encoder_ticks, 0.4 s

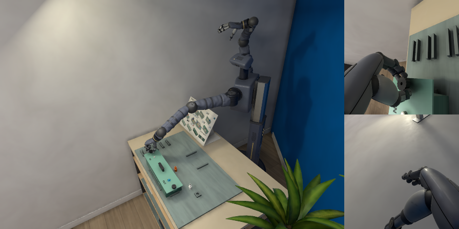R joints 163 12 -54 73 88 -104 36, 221 8 825, 68 7 -73, 59 54 60, 96, tips 15 -12 123, 21 106 124, 4 106 125, -13 107 122, -28 104 102. L joints 91 42 121 36 -79 -53 -92, 506 782 111, -2 24 -97, -100 -8 0, 24, tips 16 -27 125, 23 -65 125, 6 -65 126, -10 -41 58, -21 -40 52. Torso joints 693. Base. Camera -393 1673 1219, 50 -68 -53, -84 -54 -10
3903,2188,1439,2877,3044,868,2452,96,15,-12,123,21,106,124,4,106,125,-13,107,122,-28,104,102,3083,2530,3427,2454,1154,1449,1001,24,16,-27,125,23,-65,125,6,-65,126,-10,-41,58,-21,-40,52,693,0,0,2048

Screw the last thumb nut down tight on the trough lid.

3903,2187,1439,2874,3044,868,2450,96,15,-12,123,21,106,124,4,106,125,-13,107,122,-28,104,102,3087,2492,3397,2493,1123,1514,1227,30,16,-23,125,24,-68,125,6,-68,126,-10,-41,59,-21,-40,53,692,0,0,2048
